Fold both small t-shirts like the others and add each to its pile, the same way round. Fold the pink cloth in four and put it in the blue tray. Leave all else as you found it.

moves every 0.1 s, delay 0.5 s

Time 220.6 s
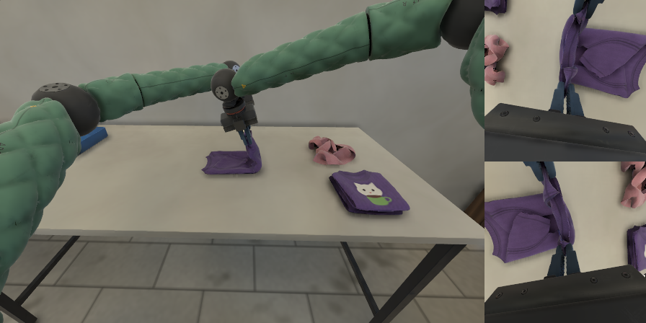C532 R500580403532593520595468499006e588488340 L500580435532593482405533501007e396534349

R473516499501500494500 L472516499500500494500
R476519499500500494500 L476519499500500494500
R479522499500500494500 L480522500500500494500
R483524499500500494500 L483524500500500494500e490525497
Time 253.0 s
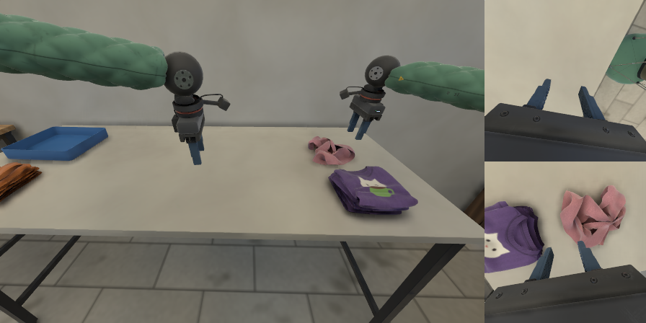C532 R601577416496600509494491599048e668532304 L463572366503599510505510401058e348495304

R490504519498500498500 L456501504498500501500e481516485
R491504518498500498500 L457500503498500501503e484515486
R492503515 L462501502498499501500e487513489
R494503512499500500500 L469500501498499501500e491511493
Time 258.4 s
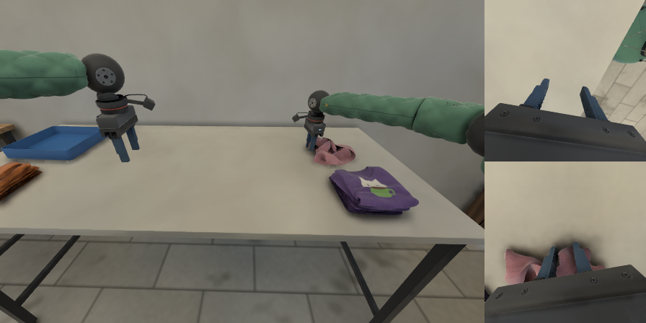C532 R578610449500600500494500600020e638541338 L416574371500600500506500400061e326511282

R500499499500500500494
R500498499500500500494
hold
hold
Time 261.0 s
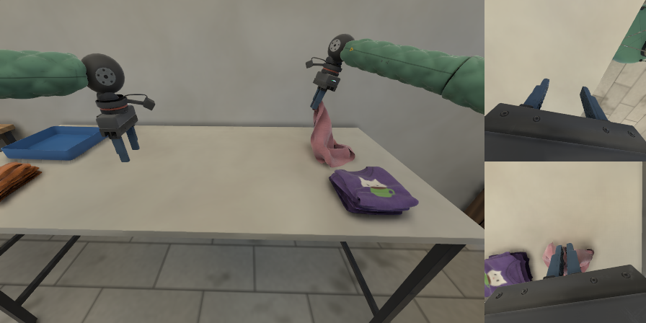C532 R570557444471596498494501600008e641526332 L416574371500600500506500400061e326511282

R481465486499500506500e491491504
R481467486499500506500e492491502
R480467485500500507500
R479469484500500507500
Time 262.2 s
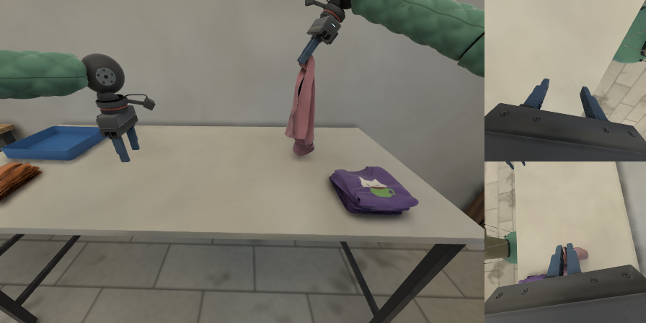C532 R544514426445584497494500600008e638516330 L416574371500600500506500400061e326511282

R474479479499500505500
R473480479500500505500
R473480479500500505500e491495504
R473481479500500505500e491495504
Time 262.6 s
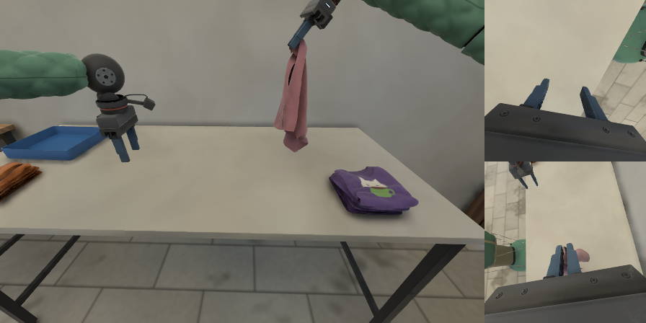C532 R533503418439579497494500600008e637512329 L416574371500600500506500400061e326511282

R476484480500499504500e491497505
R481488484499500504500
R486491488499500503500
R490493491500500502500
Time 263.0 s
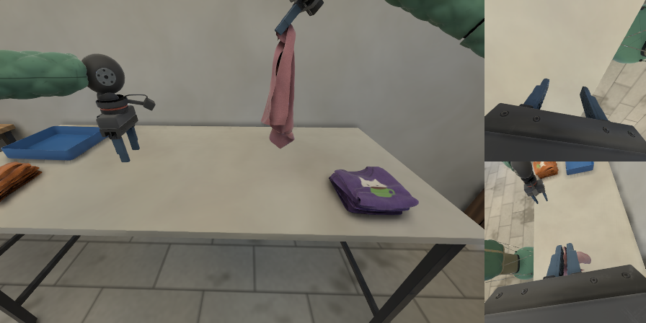C532 R522496411435576496494500600008e636510329 L416574371500600500506500400061e326511282

hold
R500498497
hold
hold
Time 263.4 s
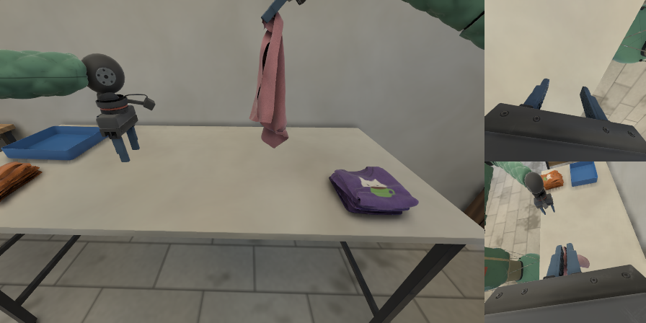C532 R511490403430571496494501600008e634507330 L416574371500600500506500400061e326511283

hold
hold
R502498499
R503499499
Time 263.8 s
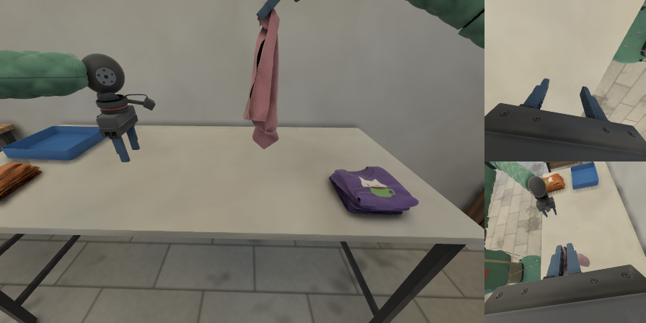C532 R509489402430571496494500600008e633507330 L416574371500600500506500400061e326511283

hold
hold
hold
hold
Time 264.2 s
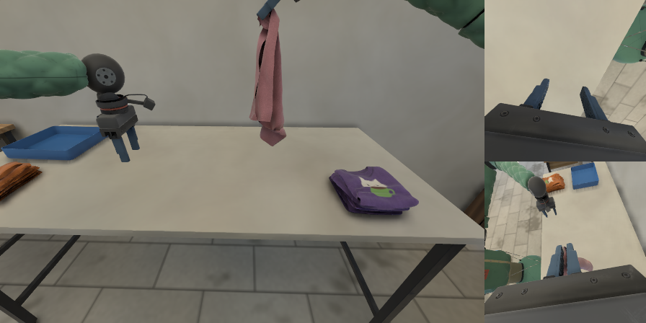C532 R510489402430571496494500600008e633507330 L416574371500600500506500400061e326511282

hold
hold
hold
hold
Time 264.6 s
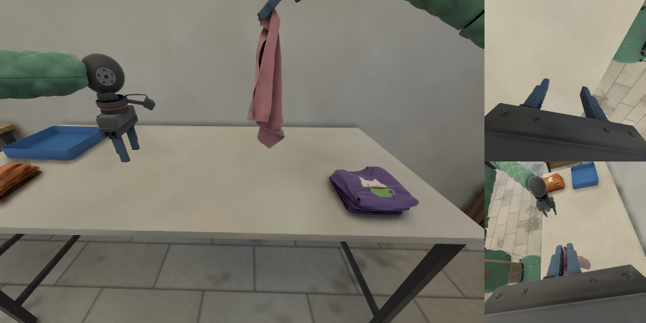C532 R510489402429571496494500600008e634507330 L416574371500600500506500400061e326511282

hold
hold
hold
hold
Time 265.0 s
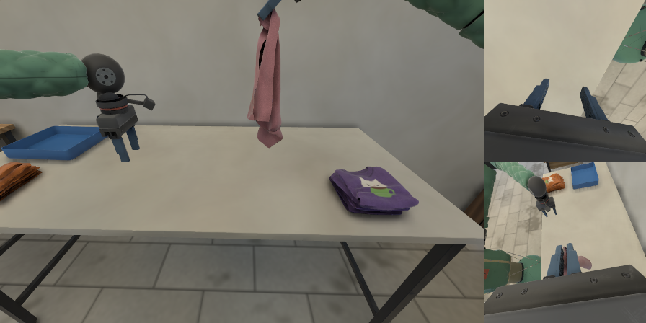C532 R510489402430571496494500600008e634507330 L416574371500600500506500400061e326511282

hold
R501498499
hold
hold
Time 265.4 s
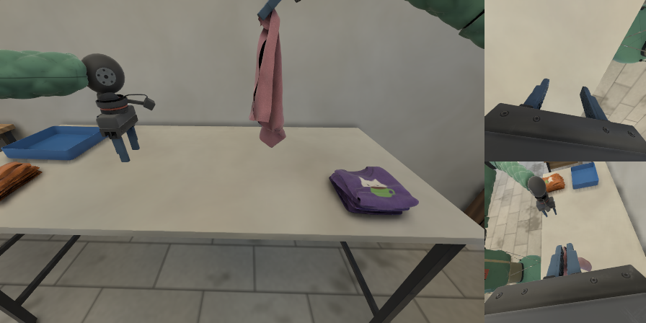C532 R510489402430571496494500600008e634507330 L416574371500600500506500400061e326511282

hold
hold
hold
hold
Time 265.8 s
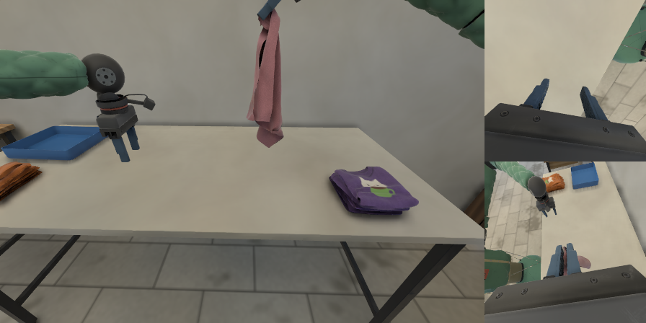C532 R510489402430571496494500600008e633507330 L416574371500600500506500400061e326511282

hold
hold
hold
hold
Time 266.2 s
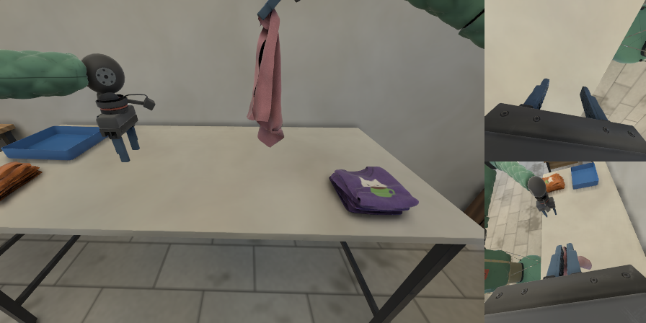C532 R510489402430571496494500600008e633507330 L416574371500600500506500400061e326511282

hold
hold
hold
hold
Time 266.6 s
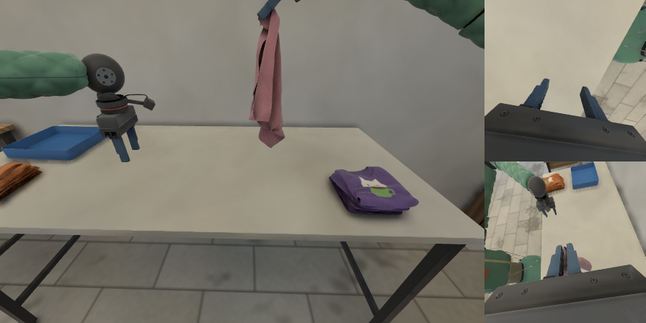C532 R510489402430571496494500600008e633507330 L416574371500600500506500400061e326511282

hold
hold
hold
hold
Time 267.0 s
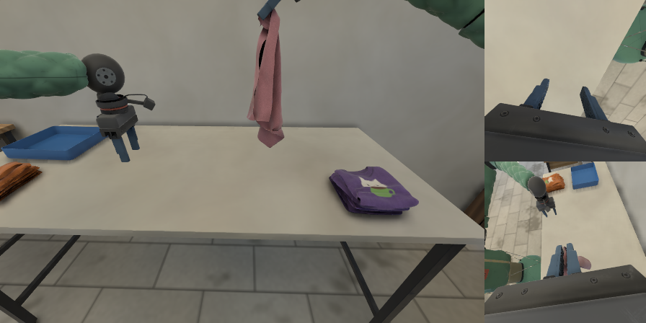C532 R510489402430571496494500600008e633507330 L416574371500600500506500400061e326511282

hold
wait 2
L504497501500500498500
L507496503500500495500
L509494506500500493500
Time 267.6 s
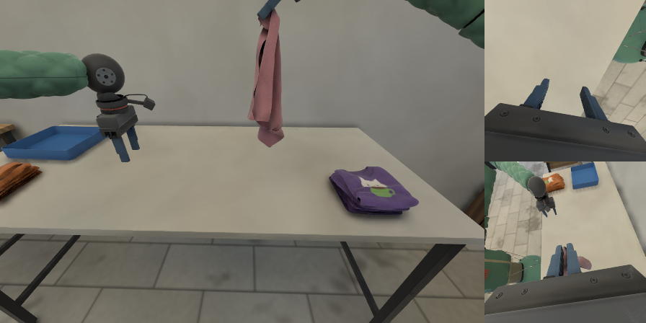C532 R510489402430571496494500600008e633507330 L416574371500600500506500400061e326511282

L512493508501500490500
L516492510501500487500
L519491512501500485500e501508508
L520491512501500484500e502508509
L521490512501500484500
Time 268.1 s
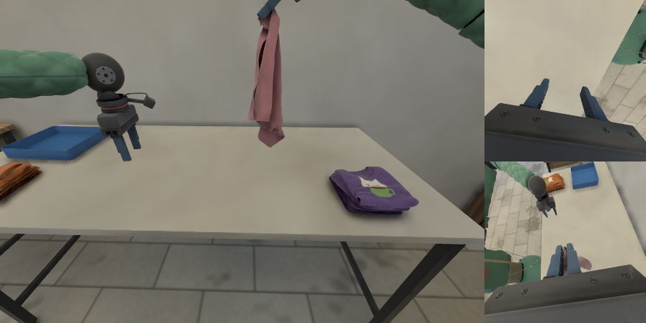C532 R510489402430571496494500600008e633507330 L418573372504600500506500400061e326511283

L521490512501500484500
L521492511501500484500
L522491511502500483500
L522491510502500484500e502513511
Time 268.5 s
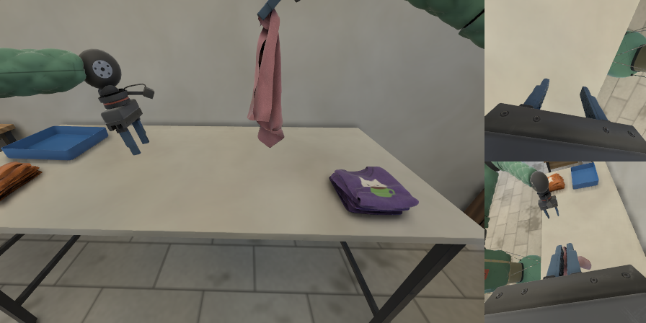C532 R510489402430571496494500600008e633507330 L424570377522598501506500400061e325514284

L522492510501500484500e503512512
L523491510501500484500e504513514
L528491512501500484500e505515517
L533490513501500484500e509517523
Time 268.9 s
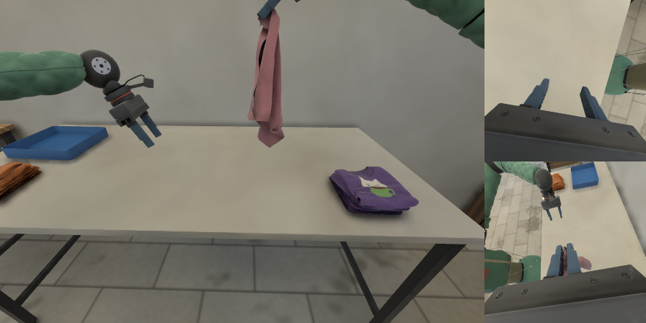C532 R510489402430571496494500600008e633507330 L433567383545589502506499400061e325519286

L536490513501500483500e510518524
L536490513501500484500e511517524
L537490513501500484500e512523526
L537490512501499484500e512536528
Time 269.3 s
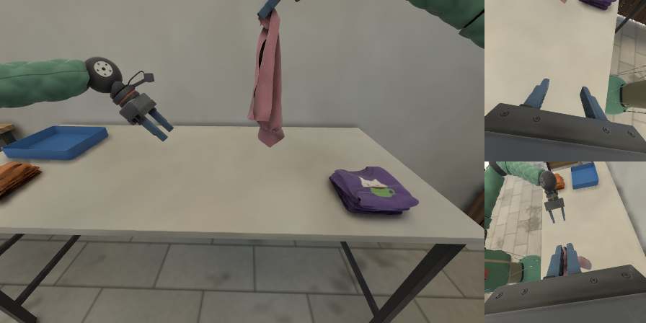C532 R510489402430571496494500600008e634507330 L444563388567574504506500400061e325526291

L532492509501499486500e511538525
L527493507501500488500e511535522
L521494505501500491500e511530519
L515495503501500494500e509526515
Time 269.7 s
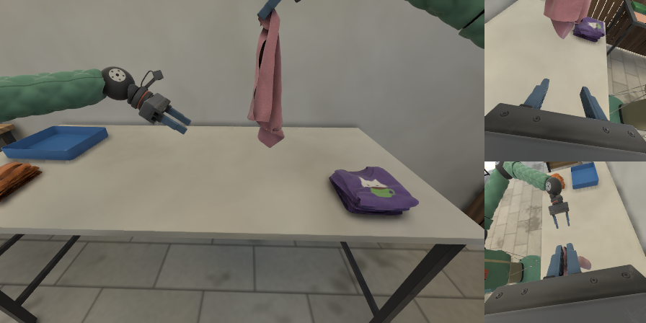C532 R510489402430571496494500600008e634507329 L457560394581558504506500400061e328531297

L508496500501500496500e506514509
Le504508506
L501499499500500500500
hold
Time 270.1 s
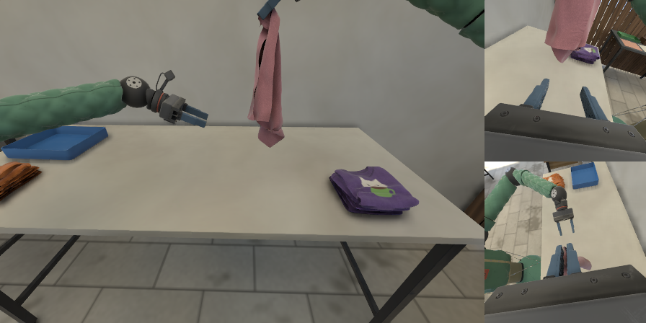C532 R510489402430571496494500600008e633507329 L472557399592538505506500400061e333546307

hold
hold
hold
hold
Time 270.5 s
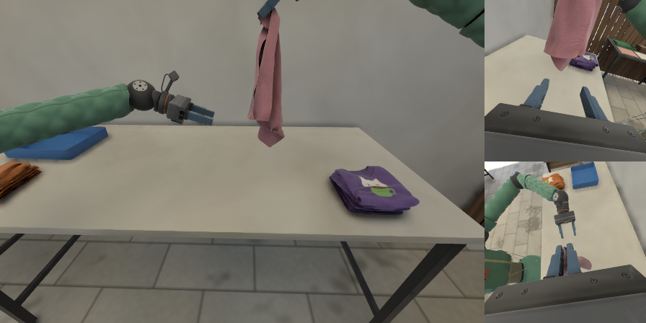C532 R510489402429571496494500600008e634507329 L475556400594534506506500400061e333550309

hold
L502502499500500499500
L503507500500500498503e504517506
L505512500500500497500e506530509
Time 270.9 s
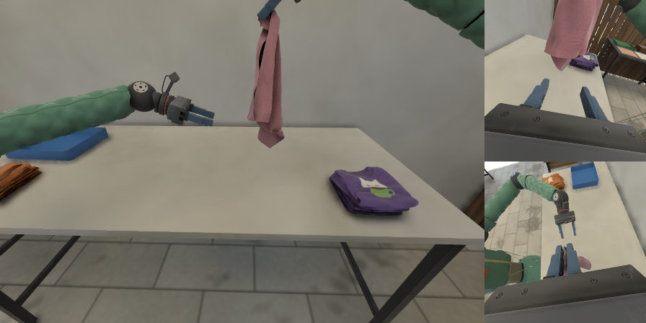C532 R510489402429571496494500600008e634507329 L475557400594534506506500400061e333550309

L507515501500500496505e507537509
L511518502501500494500e510545510
L515521503501500493503e512545511
L518520503500500493500e514541511
L521520502500500493500e518547512
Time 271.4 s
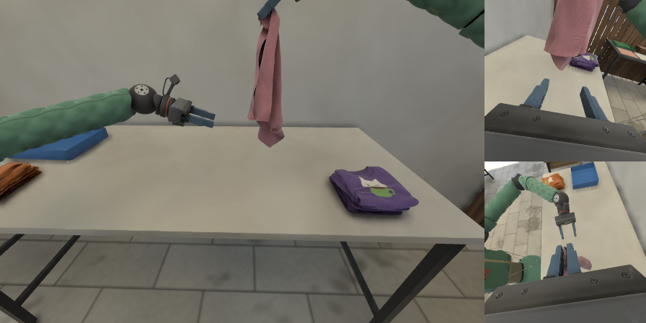C532 R510489402429571496494500600008e633507329 L476559400595532505506500400061e333556310

L523515502501500495500e519537513
L526513502500500497500e519522515
L528509503
L528507502
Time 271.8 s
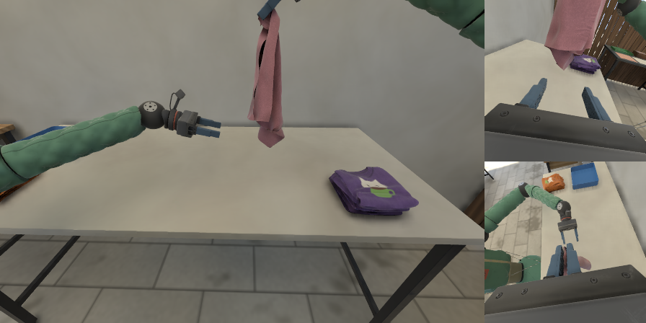C532 R510489402430571496494500600008e633507329 L482569402597523506506500400069e337573313

L525505502
L520502501
L516501500
L511500500e509500508
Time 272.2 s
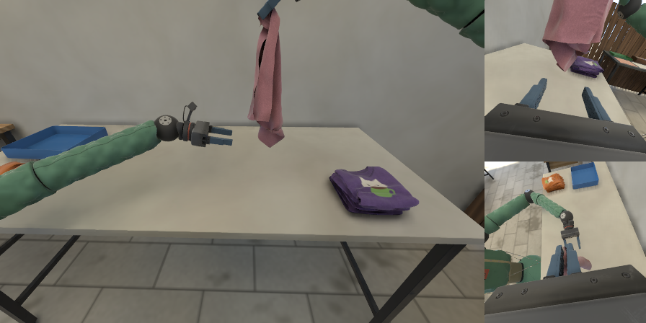C532 R510489402429571496494500600008e633507329 L493575403598517505505500400069e344583318

L505498500e506501505
Le505505503
hold
hold
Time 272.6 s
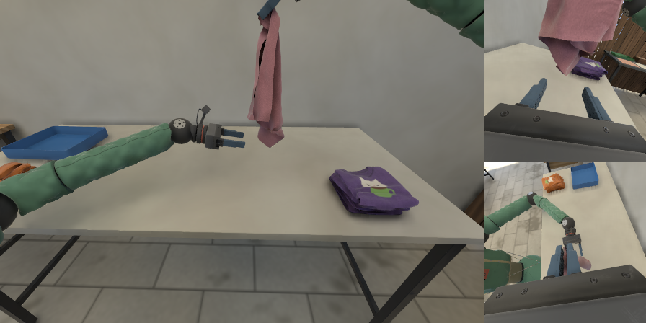C532 R510489402429571496494500600008e633507329 L502577404598518505505499400069e350584323

R500499498502498500500
R501498498504496500500
R501498499506494501500
R501498499508492501500
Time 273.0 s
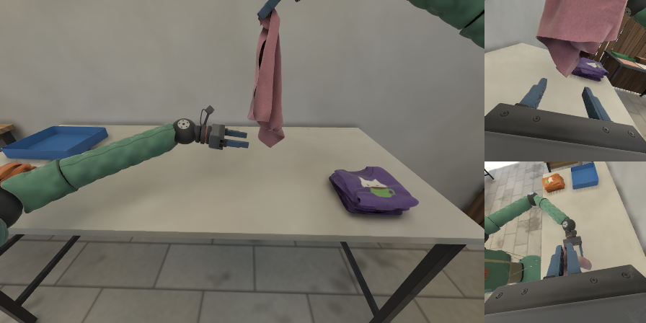C532 R510489402429571496494500600008e633507329 L503578404598518506506500400069e351583324

R501498499510490500500 L500499499
R501497498511489500500
R501498498512488501500
R502498499512487501500
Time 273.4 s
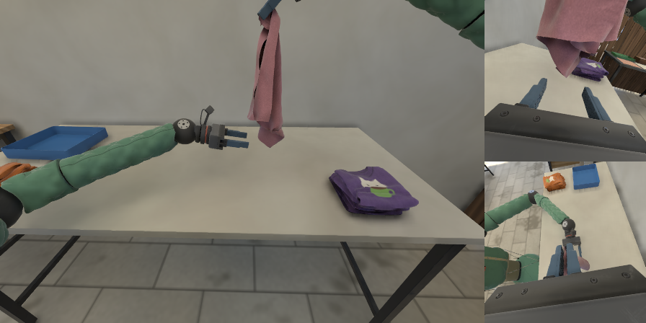C532 R510489402429571496489495599008e633508330 L503578404598518506506500400069e351583324

R502498499512488501500e495507507
R501497499512488501500
R502497498513488501500
R502498498513488500500
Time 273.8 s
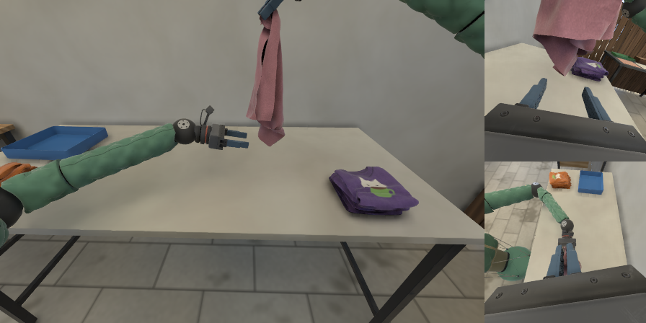C532 R511489402429571496473478594008e633510331 L503578404598518505506500400069e351583324

R502498499512488500500
R501497499512487501500
R501498499512487501500
R502498499512488501500
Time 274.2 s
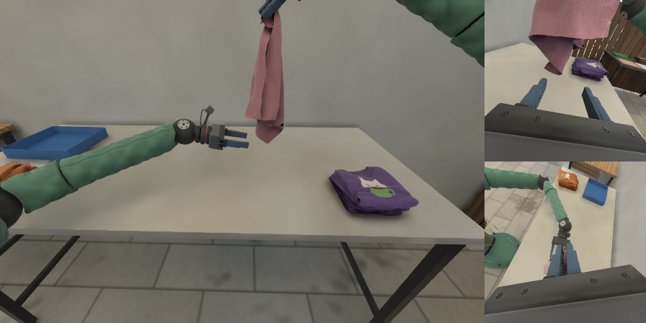C532 R511488402429570496456461581007e633513332 L503578404598518505506500400069e351583324

R502498499512488501500e495506505
R502497498512488501500
R501496498513488501500
R501497499513488500500
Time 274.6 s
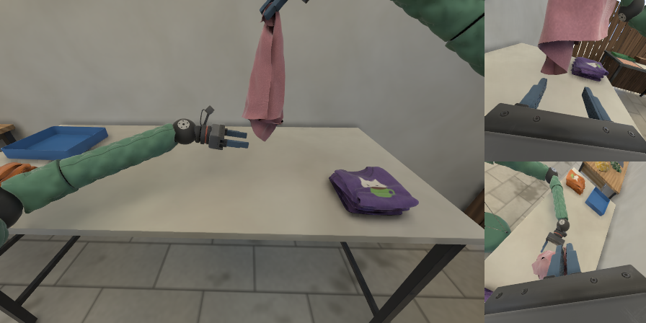C532 R512488402429571495443447563007e632515334 L503578404598518506506500400069e351584324

R501498499512488500500
R501498499512487501500
R502498499512487501500
R502498498513488501500
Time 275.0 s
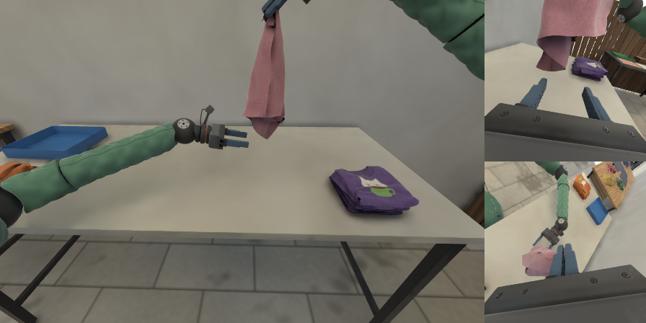C532 R513487402429570496435437543003e632516334 L503577404598518505506500400069e351583324

R501497498513488501500
R501498498512488500500
R501498499510489500500
R501498499509491501500
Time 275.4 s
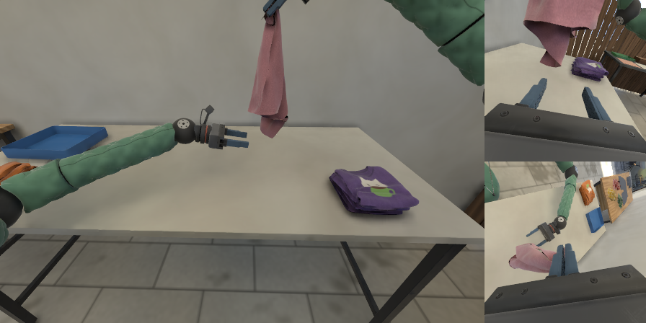C532 R514487402429571495430430515003e631519336 L503577404598518505506500400069e351583324

R501498499507494501500e496502504
R501498498504496500500
R500498498502498500500
R500498499501499500500
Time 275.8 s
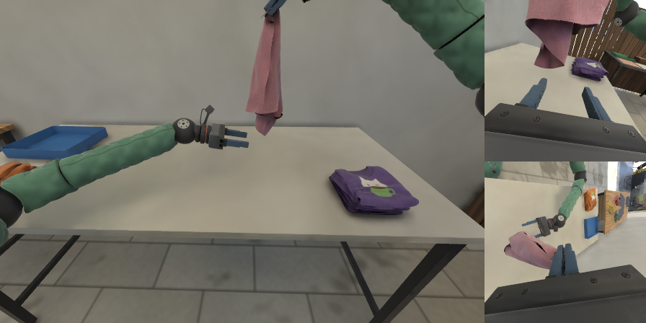C532 R514487402430571495430430489003e630522338 L503577404598518506506500400069e350583324

R500498499
hold
hold
hold
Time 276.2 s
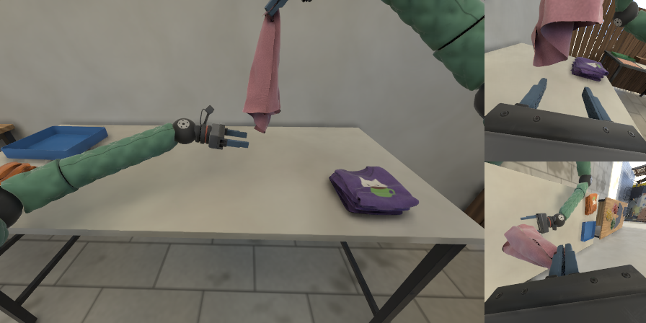C532 R515486402429571496432430479003e630522338 L503577404598518505506500400069e350583324

R499498498
hold
hold
hold
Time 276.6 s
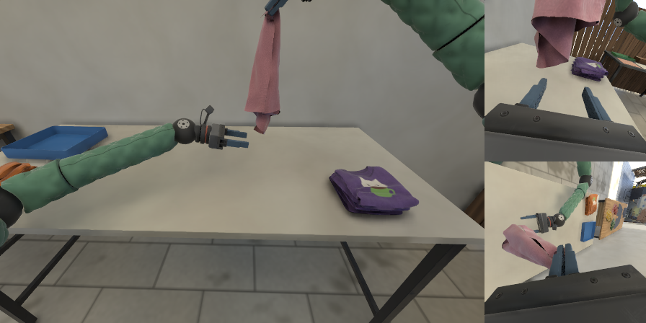C532 R515486402429571495432430479003e630522338 L503577404598518505506500400069e351583324

hold
hold
hold
hold
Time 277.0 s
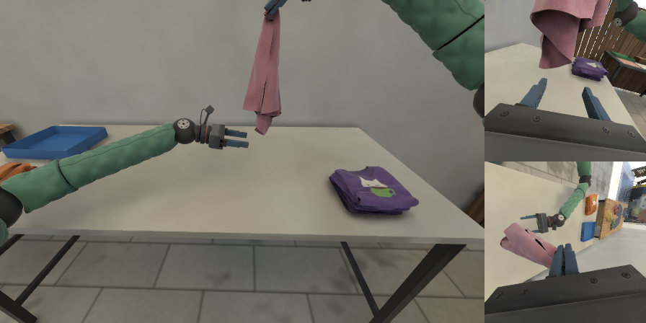C532 R515486402429571495432430479003e630522338 L503577404598518505506500400069e351583324

hold
hold
hold
hold
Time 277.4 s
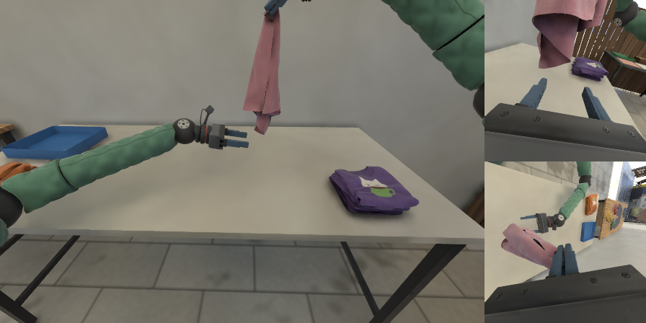C532 R515486402429571495432430479003e630522338 L503577404598518505506500400069e351583324

hold
hold
hold
hold
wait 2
